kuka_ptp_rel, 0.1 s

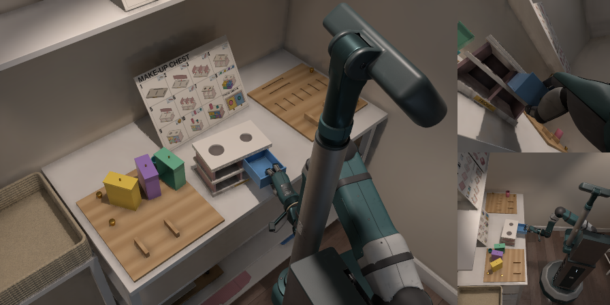R joints -83 64 115 -89 -1, 117 596 864, 11 79 -60, 6 60 80, 2, tips 17 40 122, 23 59 121, 3 56 115. Torso joints 653. Base. Camera -408 -196 1980, 29 62 -73, 91 -42 0

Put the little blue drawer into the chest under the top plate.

PTP_REL {A1 -0.08, A2 0.12, A3 -0.58, A4 0.47, A5 0.00}
GRIP(0.0)
